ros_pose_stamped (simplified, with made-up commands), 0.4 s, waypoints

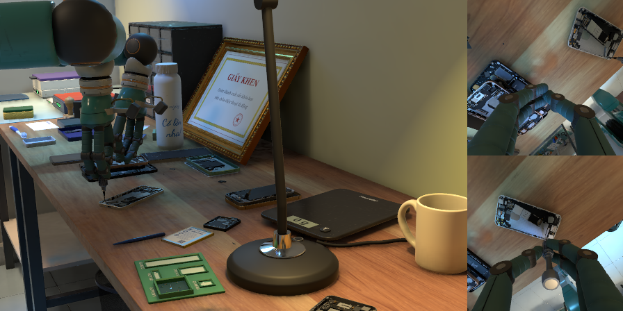R 470 -80 68, 0 0 -100, -61 -80 0, 4, tips 0 -11 145, 12 10 146, -12 11 146. L 552 70 52, -28 -13 -95, -70 -65 29, 0, tips 0 5 145, 12 -3 147, -12 -5 146. Base. Camera 172 -1256 391, 43 87 -25, 90 -45 -2
right_pose: {position: {x: 0.4696, y: -0.0804, z: 0.0677}, orientation: {x: 0.948, y: -0.320, z: 0.003, w: 0.002}}
right_gripper: {position: 0.0040}
right_thumb: {thumb_x: 0.0000, thumb_y: -0.0106, thumb_z: 0.1445}
right_index: {index_x: 0.0115, index_y: 0.0098, index_z: 0.1460}
right_middle: {middle_x: -0.0115, middle_y: 0.0111, middle_z: 0.1459}
left_pose: {position: {x: 0.5520, y: 0.0696, z: 0.0521}, orientation: {x: 0.903, y: -0.401, z: -0.105, w: 0.117}}
left_gripper: {position: 0.0000}
left_thumb: {thumb_x: 0.0000, thumb_y: 0.0050, thumb_z: 0.1447}
left_index: {index_x: 0.0115, index_y: -0.0034, index_z: 0.1465}
left_middle: {middle_x: -0.0115, middle_y: -0.0049, middle_z: 0.1461}
base: {forward: 0.0000, left: 0.0000, turn_left: 0.000}

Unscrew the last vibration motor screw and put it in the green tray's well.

right_pose: {position: {x: 0.4696, y: -0.0805, z: 0.0640}, orientation: {x: 0.948, y: -0.320, z: 0.003, w: 0.002}}
right_gripper: {position: 0.0000}
right_thumb: {thumb_x: 0.0000, thumb_y: 0.0101, thumb_z: 0.1336}
right_index: {index_x: 0.0115, index_y: -0.0050, index_z: 0.1392}
right_middle: {middle_x: -0.0115, middle_y: -0.0072, middle_z: 0.1376}
left_pose: {position: {x: 0.5520, y: 0.0696, z: 0.0520}, orientation: {x: 0.903, y: -0.401, z: -0.105, w: 0.117}}
left_thumb: {thumb_x: 0.0000, thumb_y: 0.0028, thumb_z: 0.1442}
left_index: {index_x: 0.0115, index_y: -0.0013, index_z: 0.1459}
left_middle: {middle_x: -0.0115, middle_y: -0.0038, middle_z: 0.1455}
base: {forward: 0.0002, left: 0.0000, turn_left: 0.000}
